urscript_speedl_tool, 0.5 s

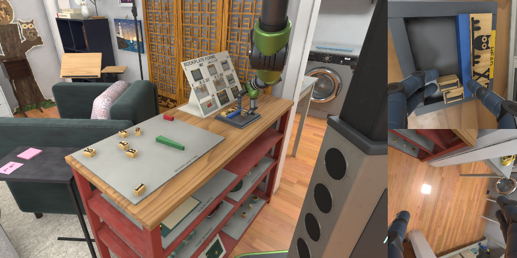R 688 306 930, 15 78 60, 18 -62 76, 126, tips 0 -75 146, 12 74 147, -12 74 147. L 254 482 1086, -19 97 17, -55 -25 80, 43, tips 0 31 145, 12 -29 146, -12 -30 146. Base. Camera 527, 0 48 88, 100 0 0

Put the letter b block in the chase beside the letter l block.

speedl(in_tool([0.000, 0.000, 0.000, 0.00, 0.00, 0.00]), a=5) # right
rq_move(0) # right
set_thumb([0.000, 0.000, 0.000]) # right
set_index([0.000, 0.000, 0.000]) # right
set_middle([0.000, 0.000, 0.000]) # right
speedl(in_tool([0.000, 0.003, 0.000, 0.00, 0.00, 0.00]), a=5) # left
rq_move(169) # left
set_thumb([0.000, 0.000, 0.000]) # left
set_index([0.000, 0.000, 0.000]) # left
set_middle([0.000, 0.000, 0.000]) # left
set_base([0.000, 0.000, 0.000])
